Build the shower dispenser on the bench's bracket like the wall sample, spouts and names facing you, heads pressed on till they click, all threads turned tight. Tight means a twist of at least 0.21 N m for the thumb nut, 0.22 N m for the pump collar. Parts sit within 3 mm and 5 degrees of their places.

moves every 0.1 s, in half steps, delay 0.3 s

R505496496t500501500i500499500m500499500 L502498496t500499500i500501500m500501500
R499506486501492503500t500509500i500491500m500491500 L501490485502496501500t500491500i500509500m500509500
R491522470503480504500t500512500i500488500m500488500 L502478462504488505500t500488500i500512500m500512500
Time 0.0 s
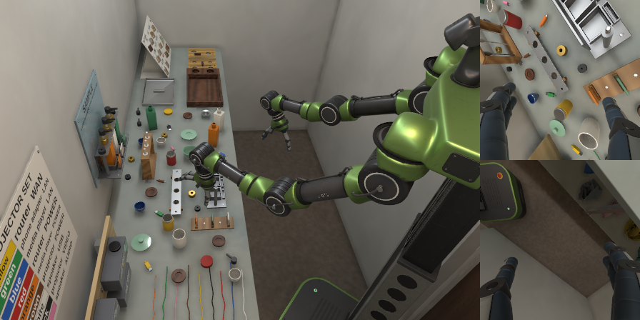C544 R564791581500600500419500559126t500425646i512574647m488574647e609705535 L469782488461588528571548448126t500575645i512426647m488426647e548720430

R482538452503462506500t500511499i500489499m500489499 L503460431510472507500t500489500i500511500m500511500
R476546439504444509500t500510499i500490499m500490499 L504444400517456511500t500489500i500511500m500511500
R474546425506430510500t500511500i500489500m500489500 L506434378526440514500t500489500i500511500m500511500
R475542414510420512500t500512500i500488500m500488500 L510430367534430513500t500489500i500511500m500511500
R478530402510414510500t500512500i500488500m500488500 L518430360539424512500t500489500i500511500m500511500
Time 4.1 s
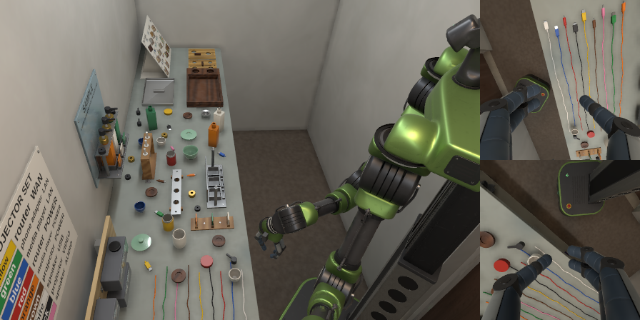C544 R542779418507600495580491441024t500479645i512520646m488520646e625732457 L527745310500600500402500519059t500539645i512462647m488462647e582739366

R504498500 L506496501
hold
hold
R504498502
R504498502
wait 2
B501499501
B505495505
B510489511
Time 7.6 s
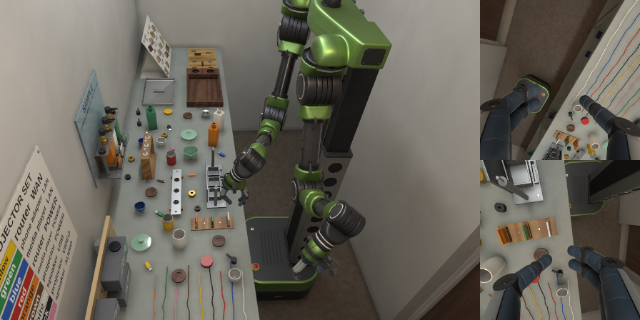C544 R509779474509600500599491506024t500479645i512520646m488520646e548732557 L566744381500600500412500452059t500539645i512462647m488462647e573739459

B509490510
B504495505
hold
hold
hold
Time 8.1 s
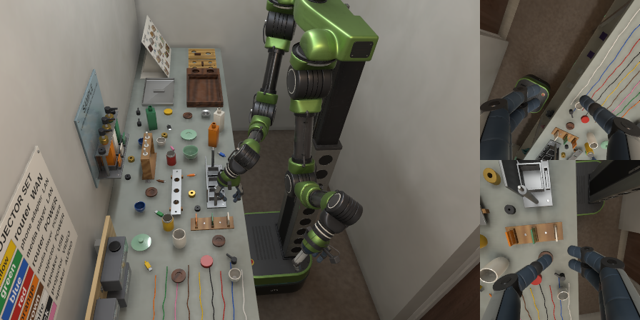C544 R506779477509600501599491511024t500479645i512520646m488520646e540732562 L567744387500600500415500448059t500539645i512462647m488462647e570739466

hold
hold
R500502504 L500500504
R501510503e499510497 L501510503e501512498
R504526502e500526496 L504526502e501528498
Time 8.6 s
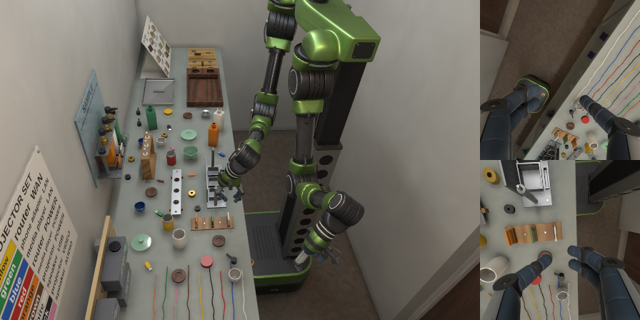C544 R506779477509600501599491511024t500479645i512520646m488520646e540732562 L567744387500600500415500448059t500539645i512462647m488462647e570739466

R504544500e499542497 L504546502e501544498
R502560501e501552498 L504560502e499554502
R502564501e501556498 L502564501e500558504
R501564503e501556498 L501562503e499558502
R501558503e501556498 L501556503e500556500
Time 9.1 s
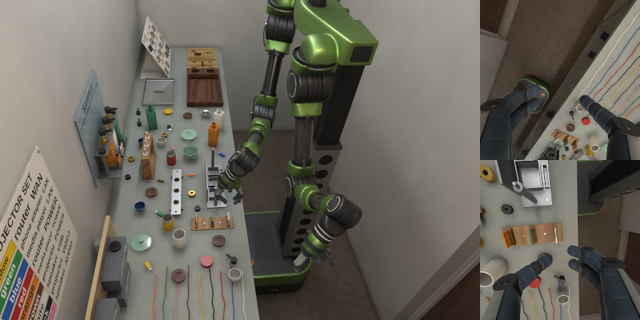C544 R506785477508600501599491511024t500479645i512520646m488520646e540737562 L567751387500600500415500448059t500539645i512462647m488462647e570744466

R501556503e501556498 L503556504e500556500
R501556503e499556497 L503556504e501556498
R501556503e499556497 L503556504e501556498
R501552503e499556497 L501550503e500556496
R501540503e500552496 L501538503e501552489
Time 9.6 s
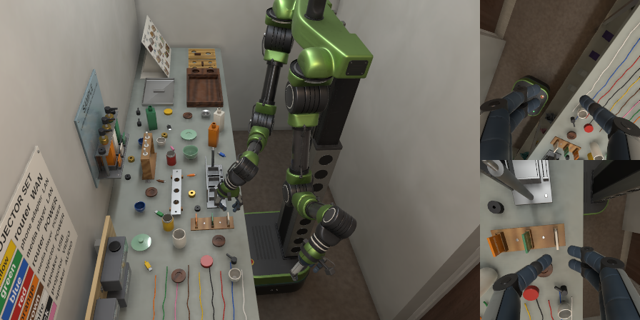C544 R506797477508600501599491511024t500479645i512520646m488520646e540749562 L567763387500600500415500448059t500539645i512462647m488462647e570756467

hold
hold
L502502501
R504500502
hold
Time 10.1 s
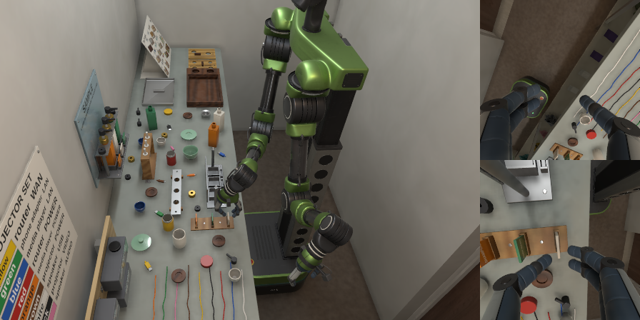C544 R506804477509600501599491511024t500479645i512520646m488520646e540758562 L567770387500600500415500448059t500539645i512462647m488462647e570764466

hold
hold
R500508509
R499518515500502500500
R498530517
R500536513
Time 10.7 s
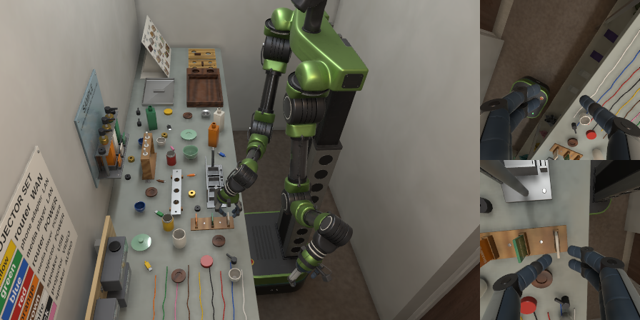C544 R506805477509600501599491511024t500479645i512520646m488520646e540758562 L567770387500600500415500448059t500539645i512462647m488462647e570764466

R501536507
R502532505
hold
R501510503
hold
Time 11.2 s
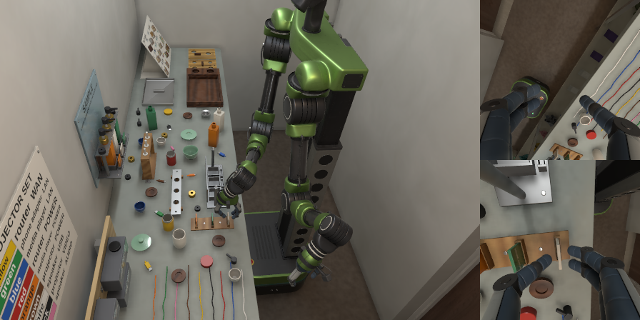C544 R506812479509600501599491510024t500479645i512520646m488520646e541759564 L567770387500600500415500448059t500539645i512462647m488462647e570764466

Rt500504500i500496500m500496500
hold
Rt500505500i500495500m500495500
Rt500504500i500495500m500495500
Rt500504500i500495500m500495500
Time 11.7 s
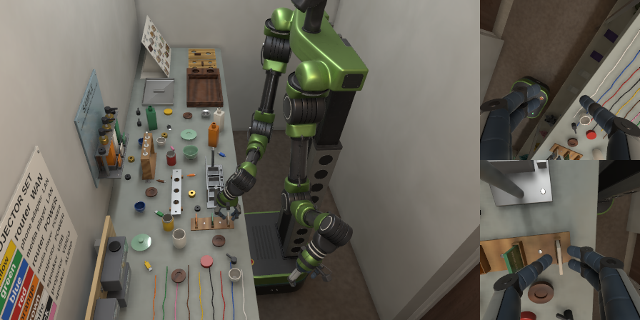C544 R506813479509600501599491510019t500482645i512517646m488517646e541759564 L567770387500600500415500448059t500539645i512462647m488462647e570764466

Rt500505500i500495500m500495500
Rt500505500i500495500m500495500
Rt500505500i500495500m500495500
Rt500505500i500495500m500495500
Rt500501500i500499500m500499500
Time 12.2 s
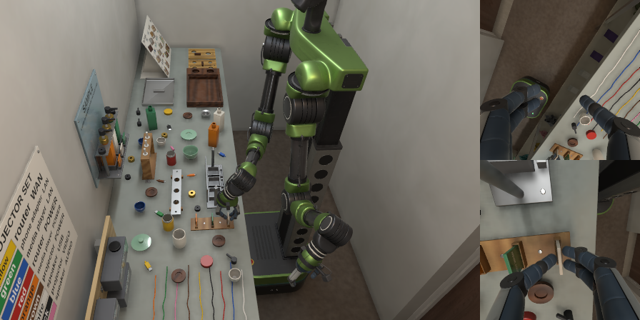C544 R506813479509600501599491510005t500489645i512510647m488510647e541759564 L567770387500600500415500448059t500539645i512462647m488462647e570764466

Rt500512493i500491495m500491495
Rt500523486i500482490m500482490
Rt500530480i500475486m500476486
Ri500476487
Rt500527482m500476487
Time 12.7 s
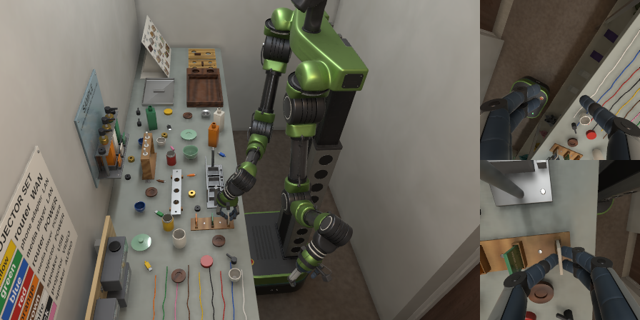C544 R506813479509600501599491510000t500492644i512508646m488508646e541759564 L567770387500600500415500448059t500539645i512462647m488462647e570764466

hold
hold
R502492501502500496500
R500480500504500493500
R502462501
R501444507
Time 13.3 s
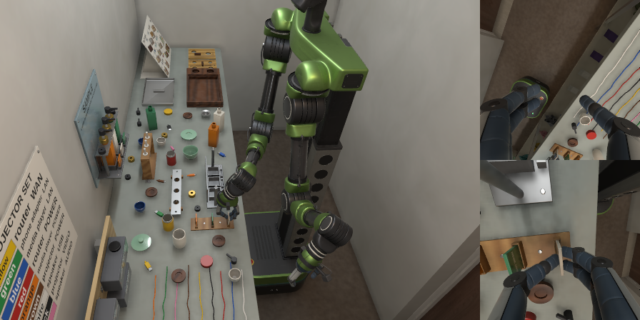C544 R506812479509600501599491510000t500493644i512508646m488508646e540759564 L567770387500600500415500448059t500539645i512462647m488462647e570764466

R501432523
R503426545
R504424582501500503500
R505424614
R498438644501500503500
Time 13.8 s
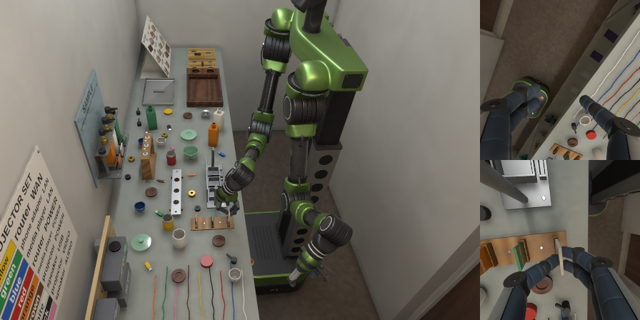C544 R506801483512599502599488510000t500493644i512508646m488508646e540759564 L567770387500600500415500448059t500539645i512462647m488462647e570764466

R489454662
R478478669
R468498671
R463520659503500499500
R461540640502498496500
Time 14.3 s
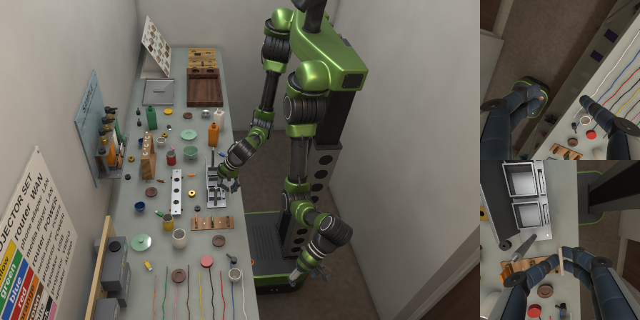C544 R505791507510599502599490510000t500493644i512508646m488508646e543767583 L567770387500600500415500448059t500539645i512462647m488462647e570764466

R469554606
R480562571t500526484i500475486m500476486
R490562540
R496558520
R498542508
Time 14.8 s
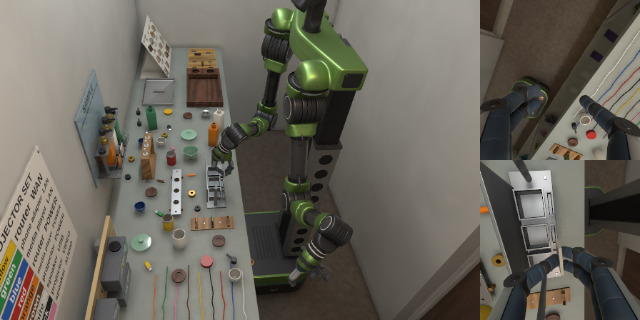C544 R498799532512599502599488511000t500493644i512508646m488508646e550770603 L567770387500600500415500448059t500539645i512462647m488462647e570764466

hold
R501510503
hold
hold
hold
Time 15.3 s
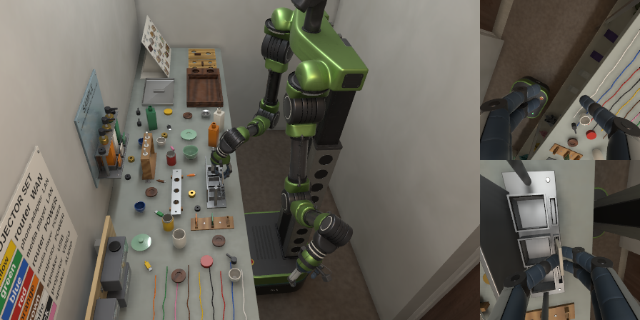C544 R497806535512599503599488511000t500493644i512508646m488508646e552770606 L567770387500600500415500448059t500539645i512462647m488462647e570764466

R501514503499502497500
R501526503500502496500
R501536503
R502534501500500496500
R501528503
hold
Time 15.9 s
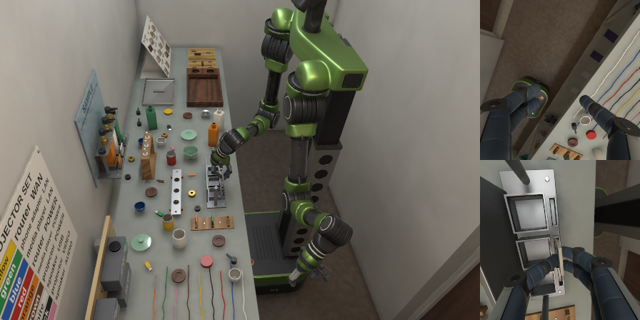C544 R497809535513599503599487510000t500493644i512508646m488508646e552770607 L567770387500600500415500448059t500539645i512462647m488462647e570764466

Rt500527483i500476488m500476487
hold
hold
hold
R503504511
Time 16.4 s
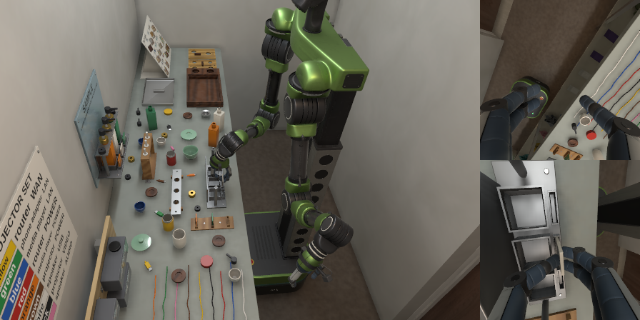C544 R497811533514599503598485511000t500494643i512509646m488509646e551770606 L568770387500600500415500448059t500539645i512462647m488462647e570764466

R503492511
R502486510
R502482508
R500482504
R502484501i500474486
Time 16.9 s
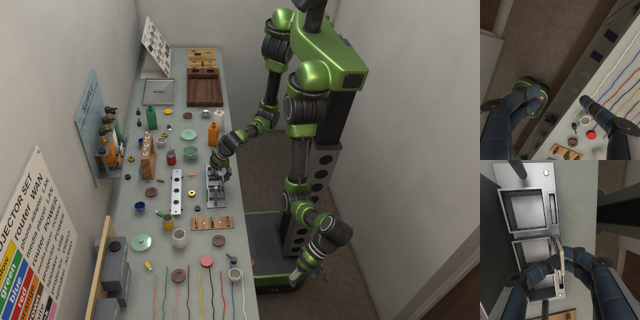C544 R497810535515599503598485510000t500494643i512509647m488509646e551770606 L567770387500600500415500448059t500539645i512462647m488462647e570764466

R502490501
hold
hold
hold
R498496504493500496500
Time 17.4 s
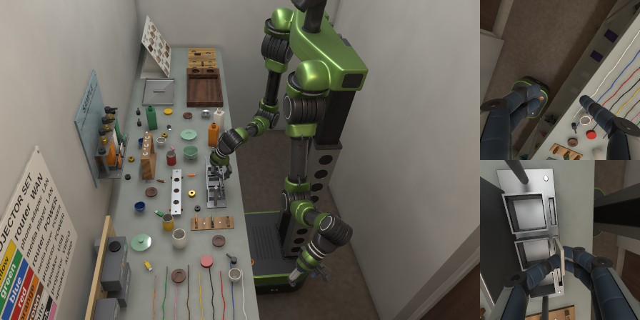C544 R497808535515599503598485510000t500494643i512509647m488509646e551770606 L567770387500600500415500448059t500539645i512462647m488462647e570764466

R498496504487498491500
R498494504483498489500
R499494502483498489500
R499496502487498491500
hold
hold
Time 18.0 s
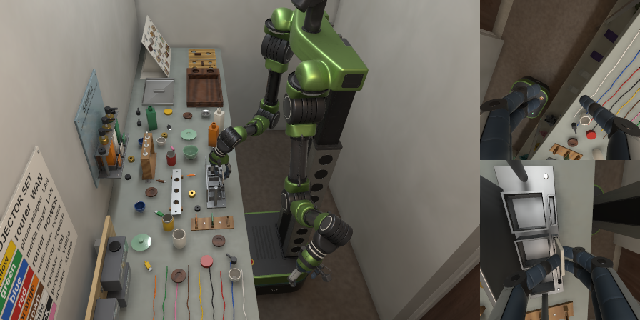C544 R497807535519598497598481512000t500494643i512509647m488509646e552770607 L567770387500600500415500448059t500539645i512462647m488462647e570764466

hold
hold
R501514503
R499528502
R501538503
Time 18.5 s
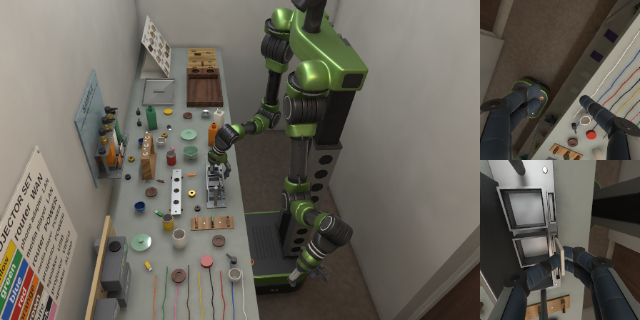C544 R497807535522597493597479514000t500494643i512509647m488509646e552770608 L567770387500600500415500448059t500539645i512462647m488462647e570764466

R501536503t500525484i500474485m500476487
R501526503
hold
hold
hold
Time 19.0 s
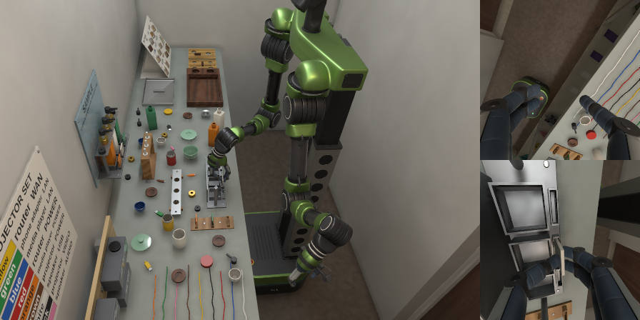C544 R497813535523597493597479514000t500494643i512509647m488509646e553770608 L567770387500600500415500448059t500539645i512462647m488462647e570764466

hold
Rt500514493i500486493m500487494
Rt500500501i500499500m500499500
Rt500498500i500501500m500501500 L501498503
Rt500497500i500502500m500502500
Rt500496499i500503499m500503499
Rt500496500
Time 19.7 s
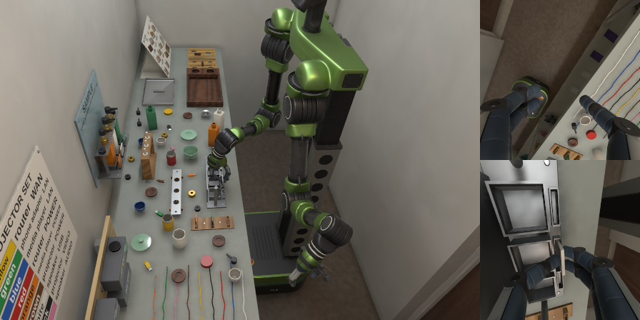C544 R497813535522597493597479514001t500493643i512511647m488511647e553770609 L567770387500600500415500448059t500539645i512462647m488462647e570764466

Rt500495501
Rt500495502i500501500m500501500
R501488503t500494502
R499466502
R498442499t500495502
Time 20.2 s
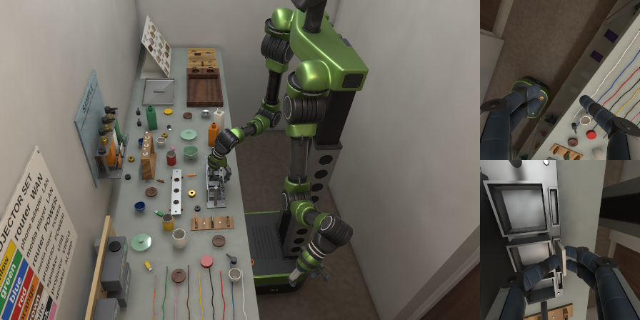C544 R497813535522597493597479514005t500492641i512514647m488514646e553770609 L568770387500600500415500448059t500539645i512462647m488462647e570764466

R498424492t500499501i500502500m500501500
R494412477501502503500t500499501
R488404450504502505500t500499501
R480400423505502507500t500494501i500505500m500505500
R473400397507502508500t500494501
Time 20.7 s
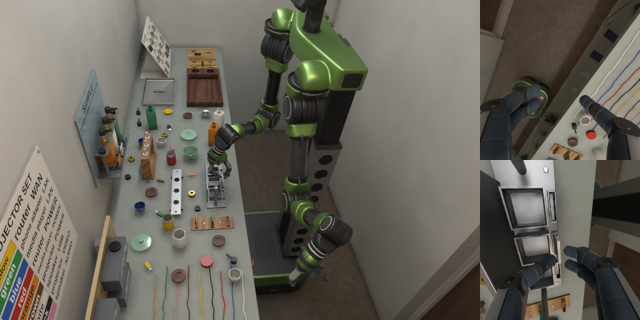C544 R496803533522597493597479514012t500486644i512515647m488514646e551770606 L567770387500600500415500448059t500539645i512462647m488462647e570764466

R472408378507502508500t500495501
R475422364507502508500
R481444356506502510500
R488470357504502509500
R493502360504502509500
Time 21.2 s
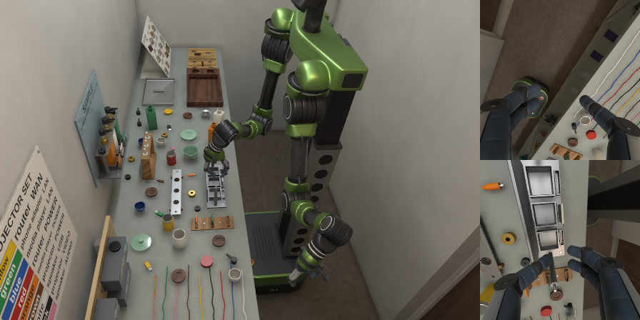C544 R490784511516599497598484511023t500480645i512520647m488519646e538766584 L567770387500600500415500448059t500539645i512462647m488462647e570764466

R496534364502500508500
R499558379502500508500
R500574402501500507500
R502580433
R502580462500500504500
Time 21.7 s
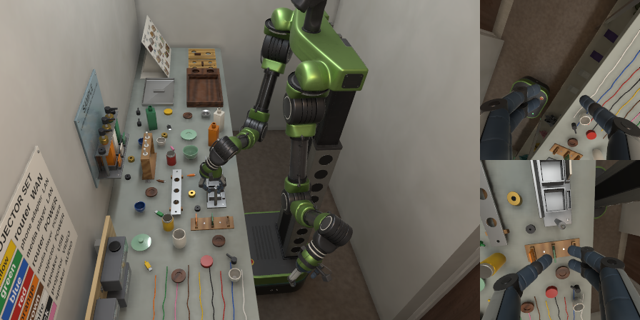C544 R488787484511599501599489510023t500479645i512520647m488519646e532756562 L567770387500600500415500448059t500539645i512462647m488462647e570764466

R501576485
R502566496
R502552501497500501500
R501532503
R501516503
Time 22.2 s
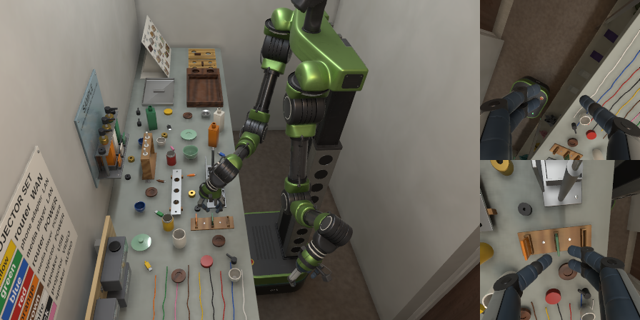C544 R488801477509600502599491510023t500479645i512520647m488519646e532754558 L567770387500600500415500448059t500539645i512462647m488462647e570764466

hold
hold
hold
hold
R501518503
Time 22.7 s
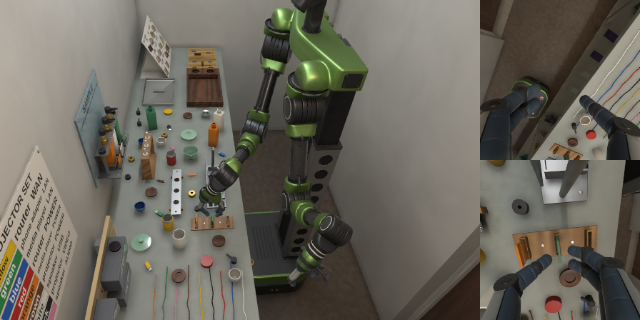C544 R488805477509600501599491510023t500479645i512520647m488519646e533754559 L567770387500600500415500448059t500539645i512462647m488462647e570764466

R501536503
R501544503
R501538503
R503524504
R503512504
hold
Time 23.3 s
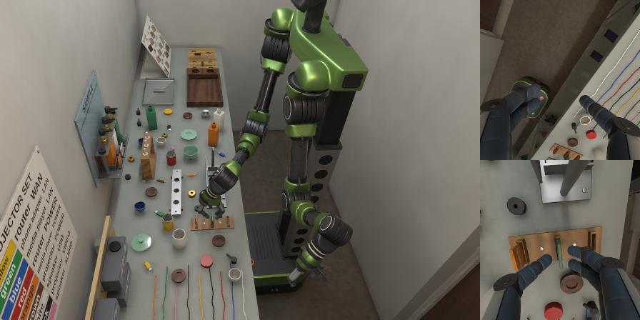C544 R488811477509600501599491510023t500479645i512520647m488519646e533754559 L567770387500600500415500448059t500539645i512462647m488462647e570764466

R502500501t500504500i500496500m500497500
Rt500505500i500495500m500496500
Rt500505500i500495500
Rt500505500i500495500m500496500
Rt500505500i500495500m500496500
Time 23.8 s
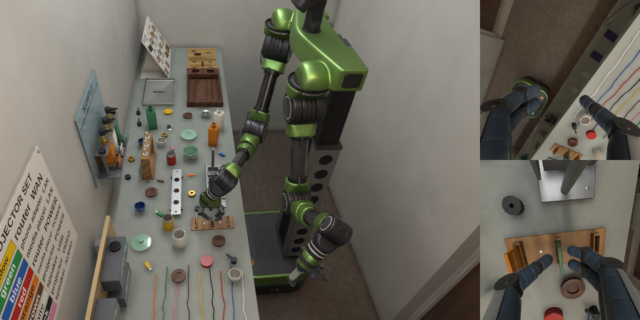C544 R488813477509600501599491510017t500483645i512517647m488517646e533755559 L567770387500600500415500448059t500539645i512462647m488462647e570764466

Rt500505500i500495500m500496501
Rt500505500i500495500m500496500
Rt500505500i500495500m500495500
Rt500505500i500495500m500495500
Rt500501500i500498500m500499500
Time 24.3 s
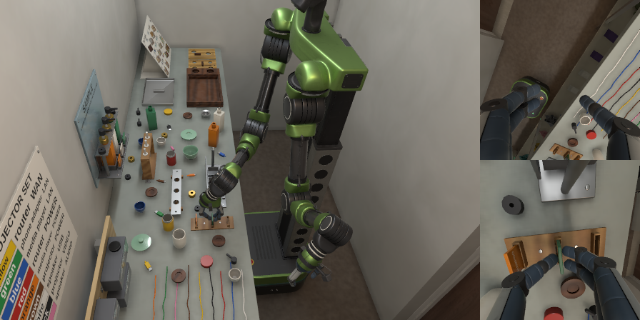C544 R488813477509600501599491510005t500490646i512511647m488512647e533755559 L567770387500600500415500448059t500539645i512462647m488462647e570764466

Rt500513493i500490495m500491496
Rt500524485i500481489m500482490
Rt500531478i500474485m500476486
Rt500529480
Rt500528481m500476487
hold
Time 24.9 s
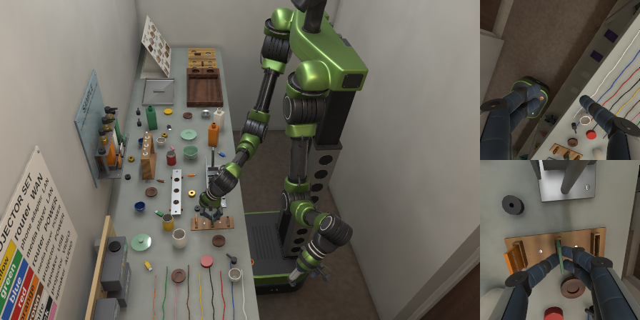C544 R488813477509600501599491510000t500493644i512509646m488509646e533755559 L567770387500600500415500448059t500539645i512462647m488462647e570764466

hold
R501490503499502497500
R499480502501502494500
R499460502501502494500
R499442506
R494422520
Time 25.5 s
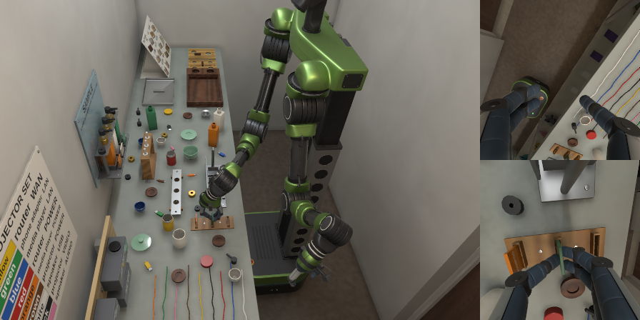C544 R488812477510600501599490509000t500494644i512509646m488509646e532754559 L567770387500600500415500448059t500539645i512462647m488462647e570764466

R486410540502502501500
R474400570503502504500
R464398597
R465408622503502504500
R471422639
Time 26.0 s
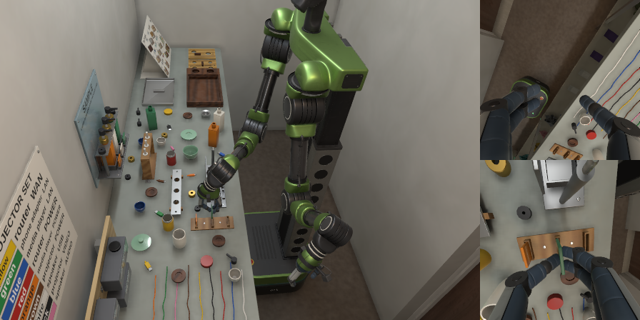C544 R486797482511599501599489508000t500494644i512509646m488509646e532755561 L567770387500600500415500448059t500539645i512462647m488462647e570764466

R487448652
R503472660
R521498665
R536518666501498498500
R548536664t500527482i500474485
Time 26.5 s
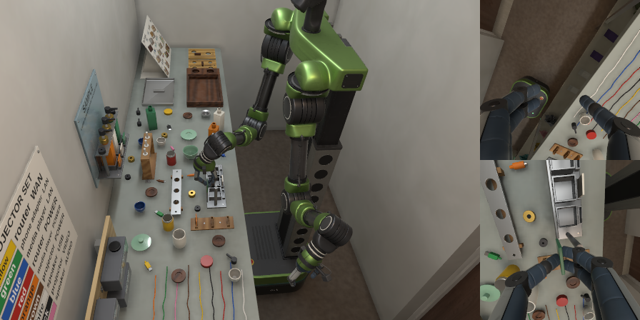C544 R481783508509600501599491507000t500494644i512509646m488509646e533763576 L567770387500600500415500448059t500539645i512462647m488462647e570764466

R556546659500498496500
R556556646
R554562628
R541568597501498498500
R530572566
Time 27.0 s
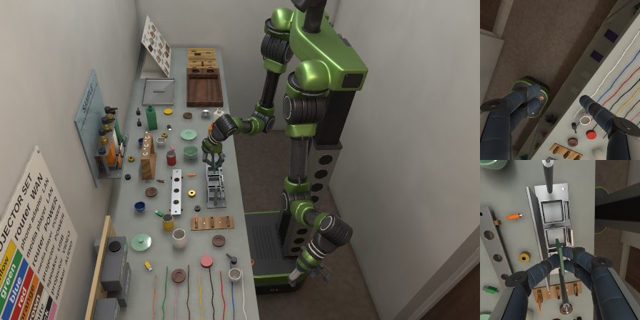C544 R489790539511599501599489508000t500494644i512509646m488509646e548770602 L567770387500600500415500448059t500539645i512462647m488462647e570764466

R517568536
R508562518501500498500
R502542508
R502526505
R501510503
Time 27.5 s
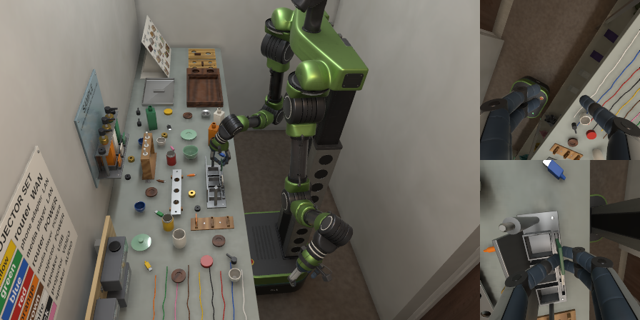C544 R495804552512599502599488509000t500494644i512509646m488509646e559769616 L567770387500600500415500448059t500539645i512462647m488462647e570764466

hold
hold
hold
R501514503
R501528503498502499500t500527483m500475486
R501536503
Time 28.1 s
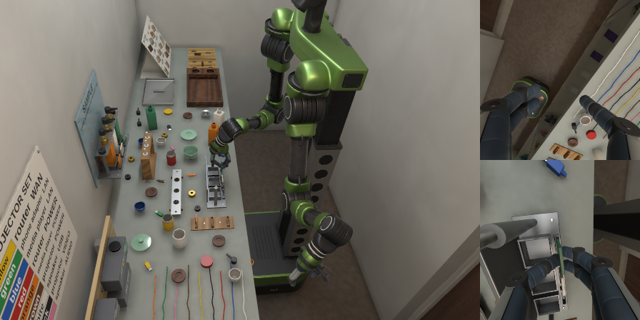C544 R495806552512599502599488509000t500494644i512509646m488509646e560769617 L567770387500600500415500448059t500539645i512462647m488462647e570764466

R501534503
R501524503
R501514503
hold
hold
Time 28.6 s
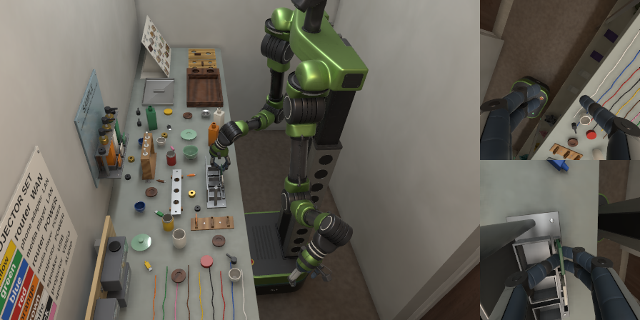C544 R495812552513599501599487508000t500494644i512509646m488509646e561769617 L567770387500600500415500448059t500539645i512462647m488462647e570764466

hold
Rt500514493i500486494m500487494
Rt500500501i500499500m500499500
Rt500499500i500501500m500501500
Rt500498500i500503500m500503500
Rt500497499i500503499m500503499
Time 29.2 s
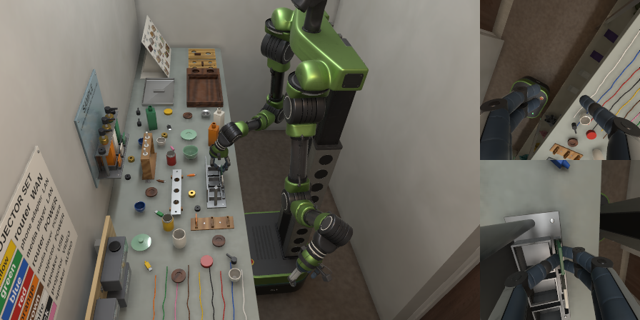C544 R495812552513599501599487508000t500492645i512509647m488510646e561769617 L567770387500600500415500448059t500539645i512462647m488462647e570764466

Rt500494500i500505500m500505500
Rt500492501i500504500
Rt500490501m500502500
Rt500490502
Rt500489503
